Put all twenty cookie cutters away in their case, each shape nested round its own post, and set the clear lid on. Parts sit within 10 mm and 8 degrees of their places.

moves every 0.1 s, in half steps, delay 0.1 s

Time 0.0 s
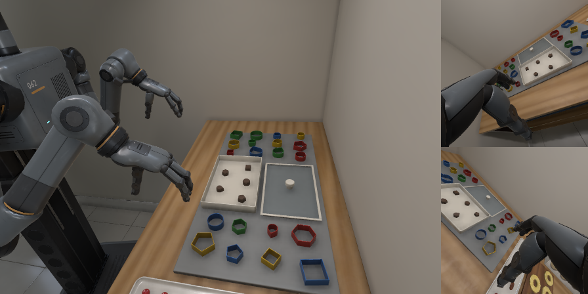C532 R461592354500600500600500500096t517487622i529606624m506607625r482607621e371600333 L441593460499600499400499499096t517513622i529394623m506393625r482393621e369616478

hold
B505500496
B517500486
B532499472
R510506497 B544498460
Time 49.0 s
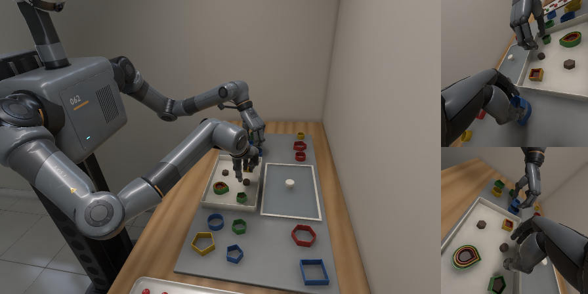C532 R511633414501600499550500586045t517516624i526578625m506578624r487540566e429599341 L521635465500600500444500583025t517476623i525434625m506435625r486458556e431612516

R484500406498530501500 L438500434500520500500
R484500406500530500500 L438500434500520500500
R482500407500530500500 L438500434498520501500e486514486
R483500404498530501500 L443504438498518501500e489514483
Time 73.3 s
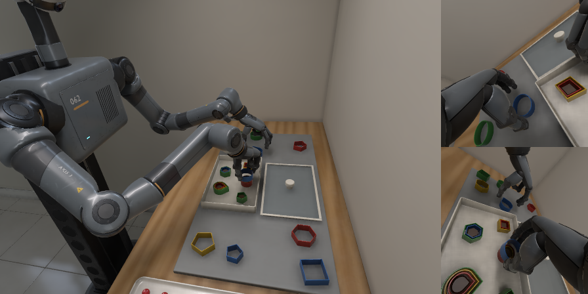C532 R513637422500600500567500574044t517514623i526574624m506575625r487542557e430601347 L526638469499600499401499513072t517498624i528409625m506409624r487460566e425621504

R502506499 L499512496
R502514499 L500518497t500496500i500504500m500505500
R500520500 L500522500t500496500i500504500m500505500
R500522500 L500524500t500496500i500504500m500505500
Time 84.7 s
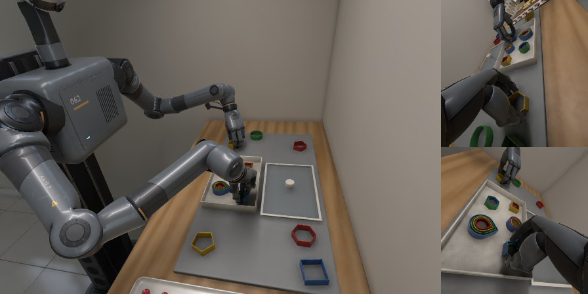C532 R507643402500600499551501586032t516521623i526570625m506570625r486542557e421601334 L504645488500600500464500593045t517485624i526424625m506424625r487460566e413612526

Lt500494499i500502500m500502499r500500499
Lt500489498i500504499m500504498r500500497
Lt500488498i500505499m500505498
Rt501508499i500495499m500495498 Lt501488499i499507499m500507499r500500497
R499502498t500503500i500498500m500498500 L499490498r500500497
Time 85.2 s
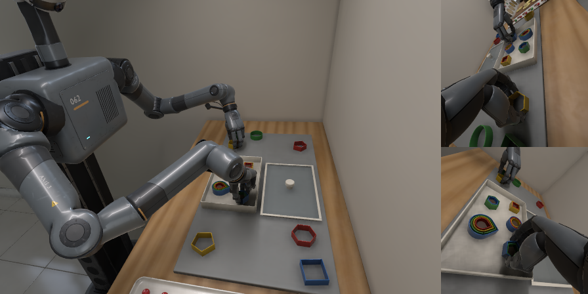C532 R507644402500600499551501586032t516521623i526570625m506570625r486542557e421601334 L504645488500600500464500593043t517484623i526424624m506424624r487460564e413612526

R499504498t500499500i500501500m500501500 L499480498r500500497
R500506500i500502500m500502500 L500468500r500500497
Rt500499500i500502500m500502500 L499460498
R500498500t500498500i500503500m500502500 L500464490t501487498i500505499r500499497
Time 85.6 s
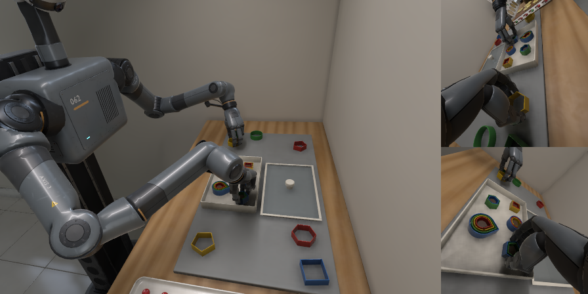C532 R507644402500600499551501586035t516519624i526572625m506571625r486542557e421602334 L504641488500600500464500593043t517484624i526425625m506425625r487460560e413611527

R500490500t500494500i501506500m500507500r500499501 L497474480
R500476500t500490500i501511500m500512500r500499505 L493486462
R500464497500502500500t501486500i501514500m500515500r500498506 L491494446i500506499r500499499
R509464488500506500500t501487500i501514500m500514500r500499506 L489498437500502500500
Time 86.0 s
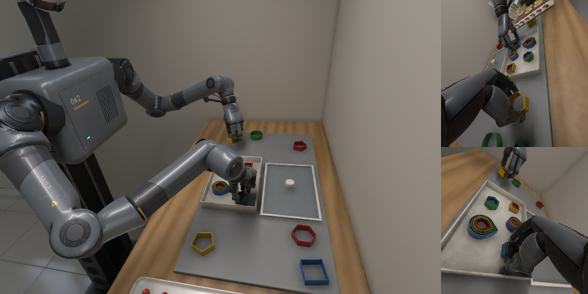C532 R507642402500600499551501586048t516514624i526579625m506578625r487542559e421601334 L503635483500600500464500593043t517484623i526425624m506425625r487459557e415611527

R523470477500512500500r500499505 L488500436
R542482459500524500500 L489500437498502501500
R558492444500532500500t500499500r500500502 L490500439e508514478
R564498439500534500500 L490500442
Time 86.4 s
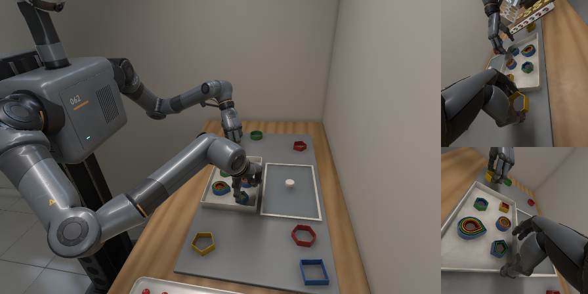C532 R512636396500600499560501580074t517501624i528592625m506592625r487540566e423599333 L500635470499600500465499594042t517484623i526425624m506425625r487458557e417613524

R567498437500536500500 L489498440
R566500438499536498500 L489498440499502498500
R564498439499536498500 L490500439
R564500436500538500500 L490500439
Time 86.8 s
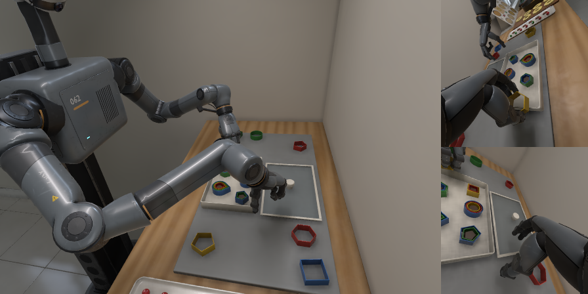C532 R526635382499600499579501561075t517501624i528592625m506592625r487540566e426596334 L498635457499600500466500594042t517484623i526425624m506425625r487458557e419615520

R564500436499536498500 L489500440
R559502443499532498500 L489502445500502500500
R552504449499530498500 L490502452
R538506465499522498500 L493504465
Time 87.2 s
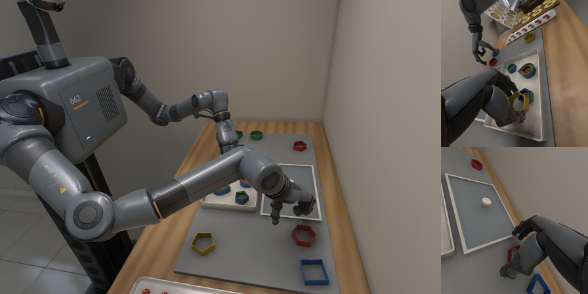C532 R540636368499600500592501538075t517501624i528592625m506592625r487540566e432592338 L495635443499600500467500594042t517484623i526425624m506425625r487458557e422617515

R527510476499514498500 L496506475
R514512489499508498500 L497508487
R505510496 L499508496
R500506497
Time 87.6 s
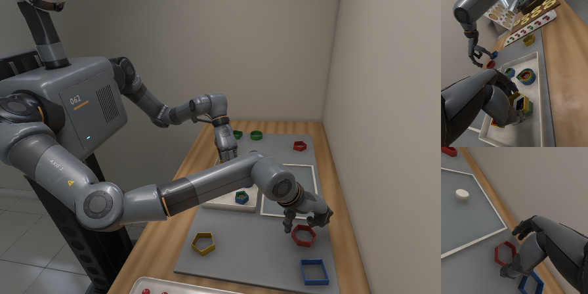C532 R546638362499600500596501527075t517501624i528592625m506592625r487540566e436590341 L494636437499600500467500594042t517484623i526425624m506425625r487458557e424618513

R499504498 L498502501
hold
hold
R500500500
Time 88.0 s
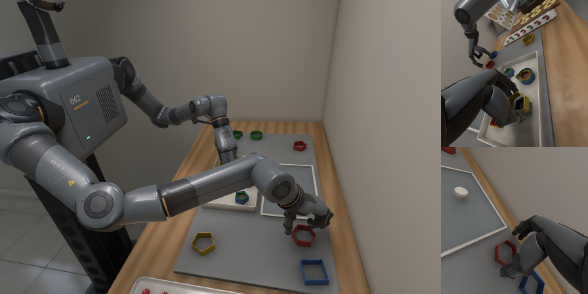C532 R546639362499600499596501526075t517501624i528592625m506592625r487540566e436591342 L494637438499600500467500594042t517484623i526425624m506425625r487458557e423618513

hold
Rt500502500i500499500m500498500
R501504502502500499500t500504500i500497500m500496500 L500502500
R501512502502498499500t500505500i500497500m500496500 L500506500500502497500
R500520500t500504500i500497500m500495500 L500514500
R500522500t500504500i500497500m500495500 L500520500
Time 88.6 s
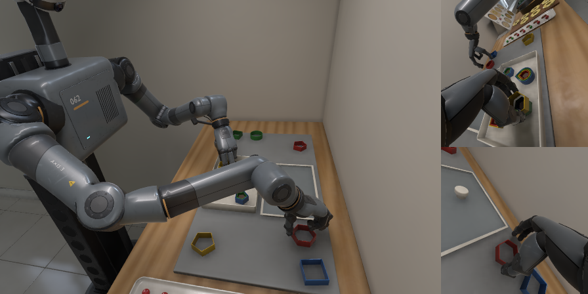C532 R546641362500600500596500527067t517505624i527590625m506588625r487540566e436591342 L494638437500600500468500595042t517484623i526425624m506425625r487458557e423618513

R500522500t500504500i500496500m500495500 L500522500e489508493
R500520500t500504500m500495500 L500520500
R500514500t500504500i500496500m500494500 L500512500
R500506500t500504500i500496500m500494500 L499506498
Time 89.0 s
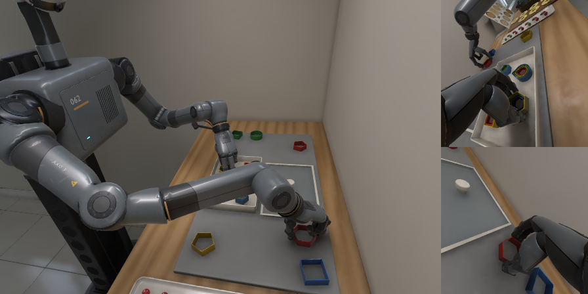C532 R547645362500600500596500527058t517509624i527586625m506582625r487540566e436592343 L494643438500600500468500595042t517484623i526425624m506425625r487458557e421619512

R500502500t500504500i500496500m500497500
Rt500499500i500496500m500500499
Ri500495500
Ri500495500
R500498500t500502500i500500499m500499500 Lt501491499i500504500m500505499r500499500
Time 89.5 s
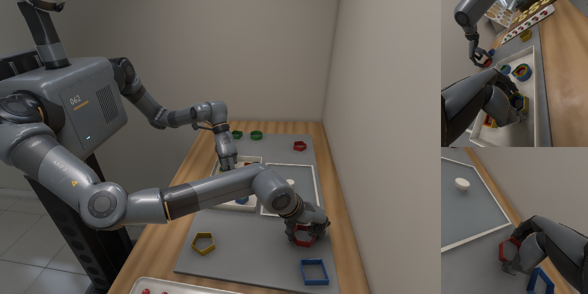C532 R547646362500600500596500527054t517509624i527580625m506580625r487540566e436592344 L494643437500600500468500595042t517484623i526425624m506425625r487458557e421619512

R500490500t500507500i500499500m500497500r500500499 L500502500t500497500i500501500m500502500r500499500
R500478500t500512499i500497499m500495499r500500497 L500504500t500501500i500499500m500499500r500501500
R500464500t501513499i500494500m500494499e500486484 L498506501t500501500i500499500m500499500r500501500
R498456501r500500497 Lt500502500i500498500m500498500
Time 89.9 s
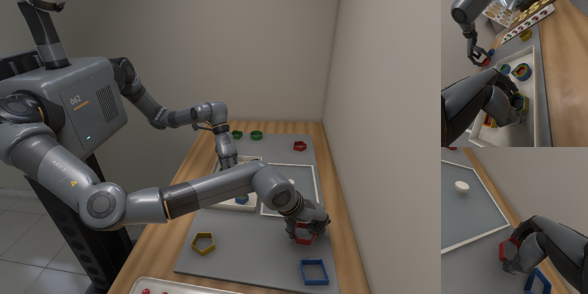C532 R547643362500600500596500527052t517511624i527580625m506579625r487540564e436592343 L494644437500600500468500595045t517486624i526424625m506424625r487458557e421619512

R490462510500498500500t501512499i499493500m500493499r500500497 L500498500t500502500i500498500m500498500
R481474525500494500500r500500497 L500492500t500505500i501495500m500493500r500500502
R468486546500490500500r500500497 L500476500t500509500i501490500m500489500r500501505
R456494563500486500500 L501464502t500507500r500502506
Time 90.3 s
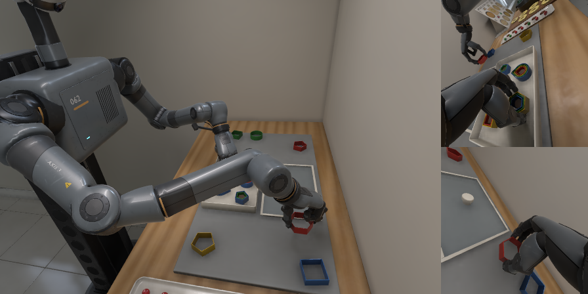C532 R544635366500600500595500530051t517511624i526579625m506579625r487540561e434591339 L494643437500600500468500595053t517489624i527419625m506418625r487458558e421619512

R448500569500484503500r500501497 L515464509500496500500m500496499r500501506
R449500571501484502500 L534470517500488500500t500501500r500500505
R450502572500484500500 L561482529498480501500
R449502571500484500500r500501499 L583492541498474501500
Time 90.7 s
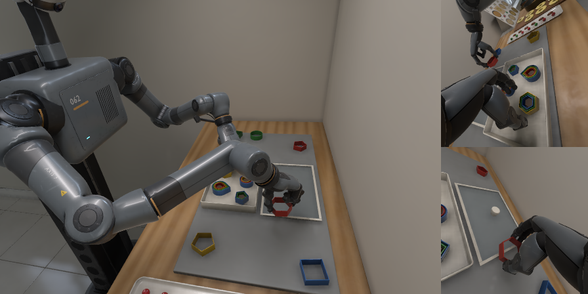C532 R533635382500600499591500541051t517511624i526579625m506579625r487541558e430596338 L499636440500600500462500592066t517495624i527412625m506412624r487460565e424618512

R451500570501484502500 L593498547500470500500
R452500571500484503500 L593500547502468499500
R449502571500484503500 L593500547502468499500
R449500571500484500500 L594498548500468500500
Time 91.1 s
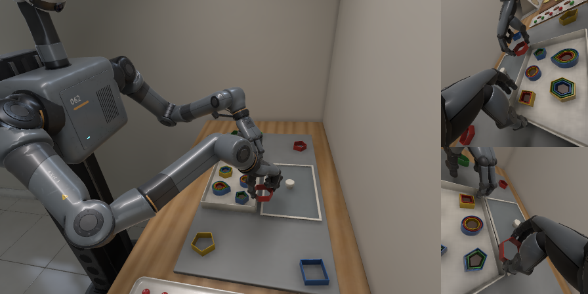C532 R522635398500600499586501552051t517511624i526579625m506579625r487542557e427600339 L520635450499600500442500581066t517495624i527412625m506412624r487460566e433615510

R449500571500484500500 L594498548499468498500
R449500571501484502500 L593500547500468497500
R451500570501484502500 L596500547502468499500
R451500570500484500500 L594498545502470499500
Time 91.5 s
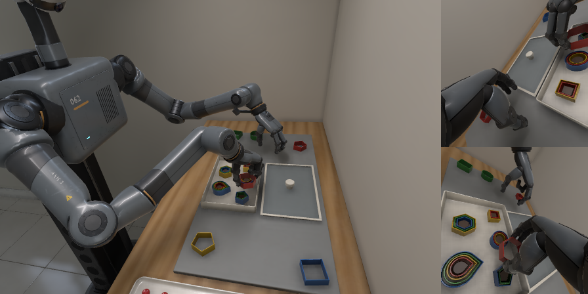C532 R511635414500600499579500562051t517511624i526579625m506579625r487542557e425603342 L541635460499600499424499565066t517495624i527412625m506412624r487459566e442611507

R449500571500484500500 L593498547500470497500
R451502570500484500500 L593500547500468497500
R454502564500484500500 L585502543502470499500
R459502558501486502500 L575504537502474499500
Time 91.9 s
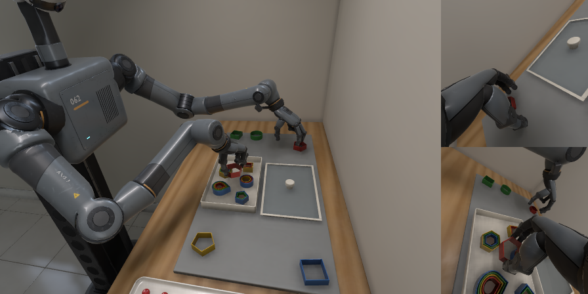C532 R501635429500600499571500571051t517511624i526579625m506579625r487542557e425605346 L561635470498600499411499546066t517495624i527412625m506412624r487459566e454603501

R469506542501490502500 L557506527500482497500
R480508526500494500500 L538510516500488497500
R488508514 L520512510
R495508507 L508510504502496499500
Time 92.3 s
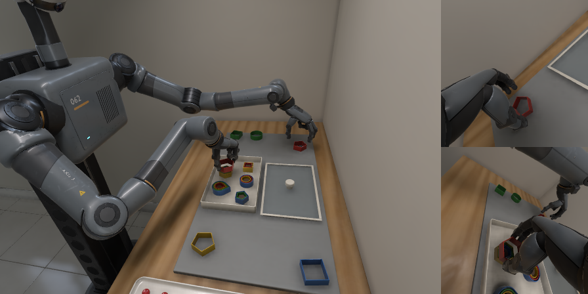C532 R495636438500600499566500575051t517511624i526579625m506579625r487542557e426607350 L572637475498600499406499534066t517495624i527412625m506412624r487459566e463595496

R498506501 L501506502502498499500
L500504500
hold
hold
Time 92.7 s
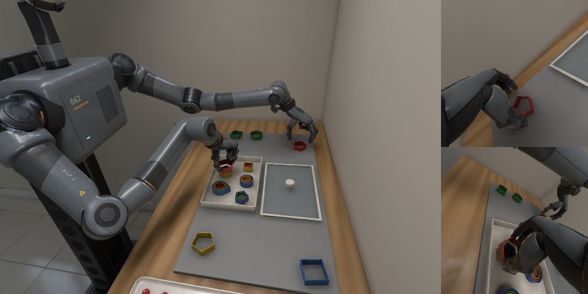C532 R494637438500600500566500575051t517511624i526579625m506579625r487542557e426607350 L573638475499600499406499533066t517495624i527412625m506412624r487459566e463595495

hold
R500502500 L500506500502498499500t500495500i500505500m500505500
R500506500500498500500 L500512500
R500514500 L500518500i500505500m500505500
R499520498 L500522500t500496500i500505500m500505500
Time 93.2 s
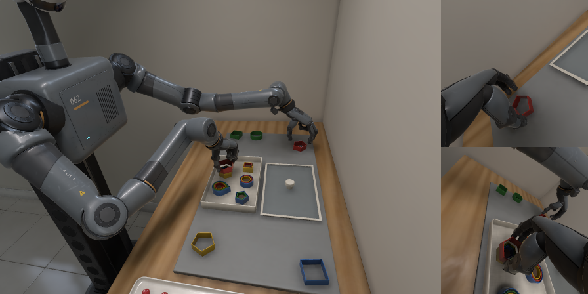C532 R495638438500600500565500576051t517511624i526579625m506579625r487542557e425607350 L573640475499600500405500532059t517491624i527416625m506416624r487459566e463595495

R500522500 L499524498t500496500i500505500m500505500
R500518500 L499520498t500496500i500505500m500505500
R500512500 L500514500t500496500i500505500m500505500
R500506500 L500506500t500496500i500505500m500505500
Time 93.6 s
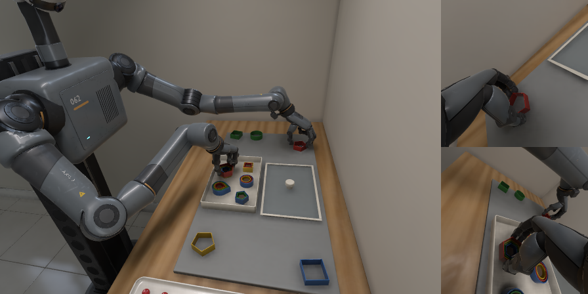C532 R495642438500600500565500576051t517511624i526579625m506579625r487542557e424608351 L573645475499600500405499532049t517487624i526422625m506422624r487459566e463596494

Lt500496500i500505500m500505500
Lt500499500i500501500m500501500
Lt501494499i500502499m500501499r500500499
Lt501489499i500504499m500503499r500500497
Rt501509499i500495499m500495499r500501500 Lt501488498i500505499m500505498
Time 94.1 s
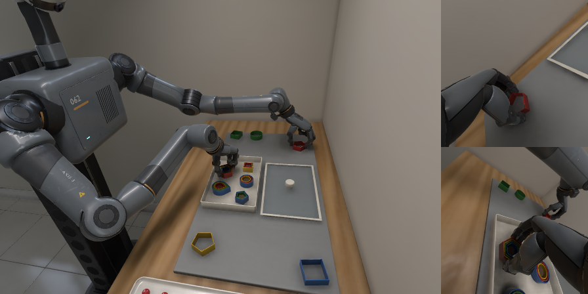C532 R495643438500600500565500576051t517511624i526579625m506579625r487542557e424609351 L573646475499600500405499532044t517485624i526425625m506425624r487459566e463596494

R500502500t500503500i500498500m500498500r500501500 L500490500t501488499i499507500m500506499r500500497
R500504500t500499500i500501500m500501500r500499500 L500478500r500500497
R500506500t500499500i500502500m500502500r500499500 L500464500i499507499m500506499
Rt500499500i500502500m500502500 L499456498500498500500r500500497
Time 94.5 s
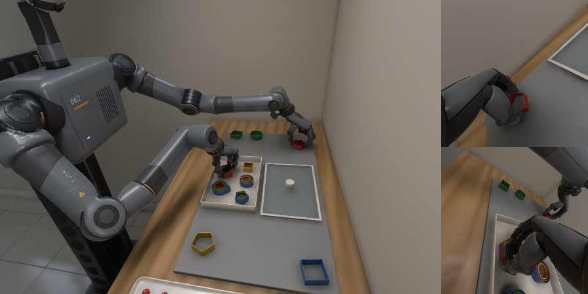C532 R495644438500600500565500576053t517510624i527580625m506580625r486543557e424609351 L573643476500600500405500532042t517484624i526426625m506426624r487459562e462596494

R497498500t500498500i500503500m500502500 L490462487
R497490500t500495500i501507500m500506500r500500502 L477474475t500487498r500499497
R500476500t500490500i501511500m500511500r500499505 L460486455501498502500
R500464497t500493500r500499505 L446496438
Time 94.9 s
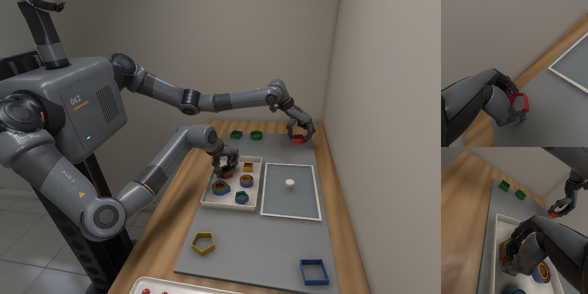C532 R494643438500600500565500576059t517507624i527584625m506583625r487542557e424609351 L571636473500600500405500531041t517484624i526426625m506426624r487459559e461597496

R498462484r500499506 L439500429500498500500t501488498r500499499
R494468467r500499505 L439500429500496500500
R486482440 L437500427498496501500
R483492417r500500502 L439500429
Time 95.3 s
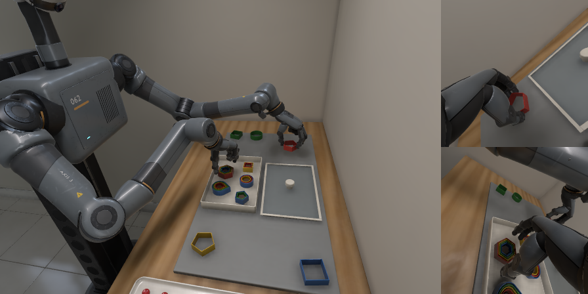C532 R494636435500600500565500576075t517501624i528593625m506592625r487540565e424607347 L558635459500600501404500529041t516484623i526426625m506426624r487458557e453607495

R481498405 L440500427500498500500
R481500405 L439500426501496502500
R482500407 L439500429
R482500407 L438500432498498501500
